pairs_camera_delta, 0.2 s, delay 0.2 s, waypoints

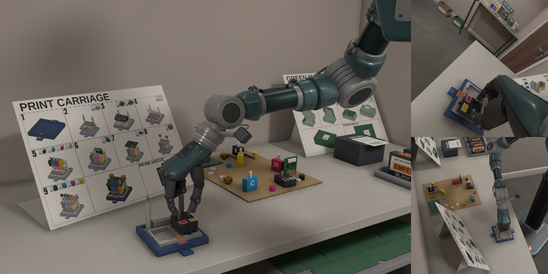R -48 149 890, -2 96 27, -87 12 -48, 13, tips 16 26 124, 16 64 125, 7 45 63, -10 43 56, -22 41 51. Base. Camera 445, 1 -97 -26

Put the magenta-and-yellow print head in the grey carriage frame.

position x=+0 y=+5 z=+1 rotation rx=+0.1 ry=-0.3 rz=-0.1 grip=-13 thumb thumb_x=+1 thumb_y=+16 thumb_z=-4 index index_x=+1 index_y=-16 index_z=-5 middle middle_x=+0 middle_y=+0 middle_z=+0 ring ring_x=+0 ring_y=-1 ring_z=+0 little little_x=+1 little_y=+0 little_z=+1 | base forward=+0 left=+0 turn_left=+0.0
